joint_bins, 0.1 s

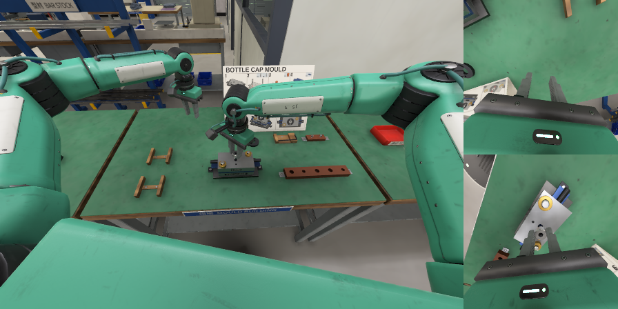R joints 101 10 -102 99 -81 78 -61, 503 65 107, 0 0 -100, 53 85 0, 25. L joints 102 43 -103 85 99 -85 23, 670 286 137, 0 0 -100, 29 96 0, 37. Torso joints 607. Camera 132 15 543, 63 11 -77, 17 -98 0

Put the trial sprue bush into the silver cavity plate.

127 128 127 128 126 127 128 1 128 128 128 128 128 128 128 86 128
